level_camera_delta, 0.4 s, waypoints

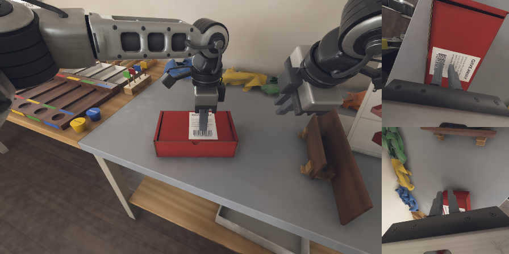R 203 214 319, 0 87 50, 0 50 -87, 13. L 33 294 354, 0 100 0, 1 0 100, 14. Base. Head 2 41. Camera 380, 0 66 76, 100 0 0

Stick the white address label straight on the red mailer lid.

R500500500500500500500 L500512483500500500500 B500500500
